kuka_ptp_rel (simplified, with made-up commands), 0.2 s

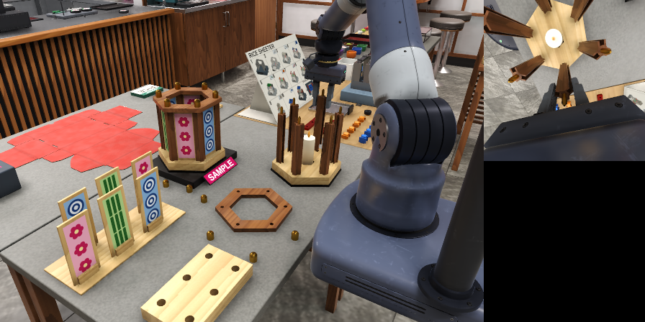R joints 52 46 75 1 59 -145, 378 -407 198, 1 1 -100, 100 3 1, 31. Torso joints 588. Base. Camera -20 666 628, 47 -73 -49, -84 -54 -1

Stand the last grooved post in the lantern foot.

PTP_REL {A1 -0.07, A2 0.44, A3 0.01, A4 -0.13, A5 -0.35, A6 0.13}
GRIP(0.0)
